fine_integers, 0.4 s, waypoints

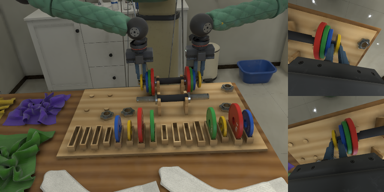R 582 114 107, 0 0 -100, -28 96 0, 15. L 512 351 106, 0 0 -100, -28 96 0, 15. Camera 1484 443 613, -79 -29 -54, -30 95 -7
58180,11357,10748,4440,-31084,-50,1500,51248,35088,10593,4398,-31081,-16,1502

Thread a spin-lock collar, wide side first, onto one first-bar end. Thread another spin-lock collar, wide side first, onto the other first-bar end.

58765,11335,13706,4173,-31148,-18,1500,51206,35262,13024,4402,-31095,-13,1502
